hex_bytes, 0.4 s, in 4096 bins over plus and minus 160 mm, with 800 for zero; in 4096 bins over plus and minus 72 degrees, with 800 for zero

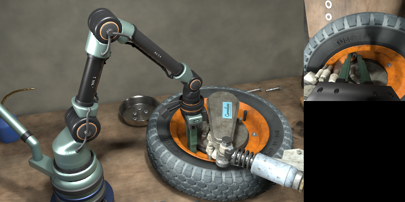R 69 879 982, 0 100 0, -24 0 97, 19. Camera 971, -3 58 81, 100 6 0

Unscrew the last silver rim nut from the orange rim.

8008008007FE8007C9E5A
